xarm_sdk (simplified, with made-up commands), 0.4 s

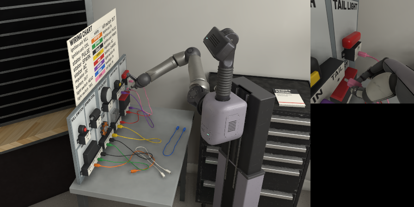R 269 -634 236, 51 -43 -74, -65 -76 0, 3, tips 14 28 104, 13 50 105, 6 38 52, -9 36 47. Base. Camera 836 1043 1122, -35 -80 -49, -91 40 -1
arm.set_servo_cartesian([268.7, -633.5, 235.7, -179.8, -42.1, -40.6])
arm.set_gripper_position(30)
arm.move_thumb(13.7, 28.4, 104.5)
arm.move_index(13.2, 49.5, 105.3)
arm.move_middle(5.8, 38.1, 52.2)
arm.move_ring(-9.0, 36.4, 47.1)
base.move(0.0, 0.0, 0.0)

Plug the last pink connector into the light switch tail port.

arm.set_servo_cartesian([274.2, -636.0, 235.8, -179.2, -36.5, -35.4])
arm.set_gripper_position(0)
arm.move_thumb(14.9, 36.8, 102.1)
arm.move_index(14.3, 41.6, 102.9)
base.move(0.1, 0.0, 0.0)
